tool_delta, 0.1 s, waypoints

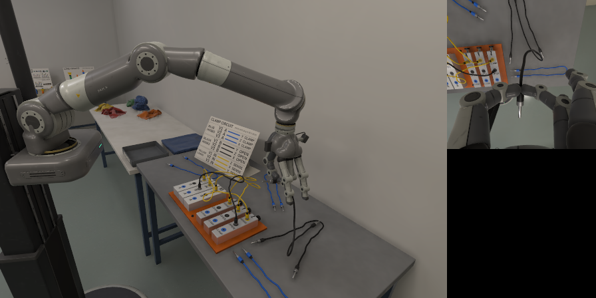R 193 436 722, 1 100 0, 44 0 -90, 0, tips 0 -13 158, 30 95 176, 0 9 161, -30 95 176. Base. Camera 1619, 1 41 91, 100 -3 0

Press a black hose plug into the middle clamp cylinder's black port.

R501500499500500500501t500516489i500500500m500474480r500500500 B499500500
